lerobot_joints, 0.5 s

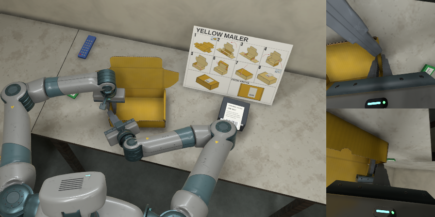R joints 74 22 -97 136 8 -78 82, 531 94 95, 70 56 -44, -63 78 0, 0. L joints 80 28 -84 102 81 -95 82, 588 111 18, 0 4 -100, -15 99 4, 11. Torso joints 612. Base. Camera -73 -227 1396, 46 7 -89, 17 -99 1
{"right_j1.pos": 73.7, "right_j2.pos": 21.9, "right_j3.pos": -96.6, "right_j4.pos": 136.1, "right_j5.pos": 7.8, "right_j6.pos": -78.4, "right_j7.pos": 81.5, "right_grip.pos": 0, "left_j1.pos": 80.2, "left_j2.pos": 28.3, "left_j3.pos": -84.0, "left_j4.pos": 102.1, "left_j5.pos": 81.0, "left_j6.pos": -95.2, "left_j7.pos": 81.8, "left_grip.pos": 9, "t1.pos": 611.5, "forward.pos": 0.0, "left.pos": 0.0, "turn_left.pos": 0.0}

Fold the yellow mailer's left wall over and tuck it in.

{"right_j1.pos": 72.1, "right_j2.pos": 22.2, "right_j3.pos": -97.5, "right_j4.pos": 134.2, "right_j5.pos": 7.4, "right_j6.pos": -76.5, "right_j7.pos": 81.1, "right_grip.pos": 0, "left_j1.pos": 80.1, "left_j2.pos": 27.3, "left_j3.pos": -85.0, "left_j4.pos": 100.8, "left_j5.pos": 80.7, "left_j6.pos": -96.1, "left_j7.pos": 81.4, "left_grip.pos": 6, "t1.pos": 609.3, "forward.pos": 0.0, "left.pos": 0.0, "turn_left.pos": 0.0}
